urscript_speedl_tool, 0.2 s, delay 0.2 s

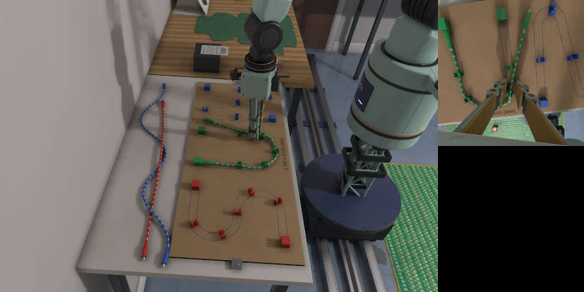R 150 726 833, 5 100 -1, 31 0 95, 25. Camera 757, 3 70 72, 100 -4 0

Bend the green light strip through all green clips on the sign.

speedl(in_tool([0.002, -0.001, 0.002, 0.00, 0.00, 0.00]), a=5)
rq_move(255)
